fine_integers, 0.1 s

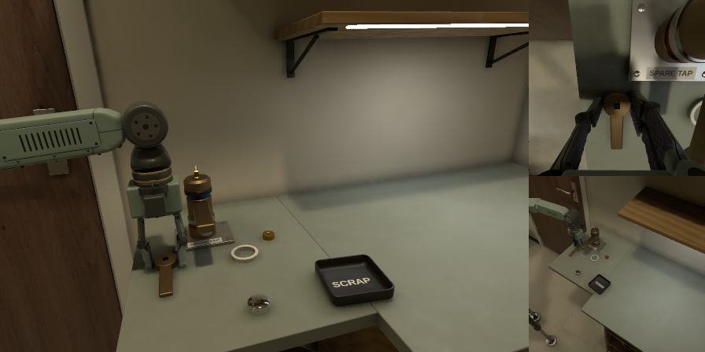R 614 -51 21, 1 1 -100, 25 -97 0, 46. Camera 86 -233 339, 95 -1 -31, -3 -100 -4
61363,-5137,2089,-31120,-3874,-119,4556

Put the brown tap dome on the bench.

61446,-5077,4489,-31113,-3876,-140,5358
